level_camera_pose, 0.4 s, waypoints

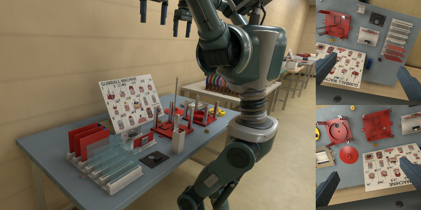R 129 1 1169, 0 100 0, -63 0 -77, 110. L -19 -46 882, 0 100 0, -63 0 -77, 110. Base. Camera 1255, 2 33 94, 100 -6 0
R532500542500600500437500423110 L495489471500600500437500423110 B500500500

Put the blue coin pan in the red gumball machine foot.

L478485457494595531466527410110
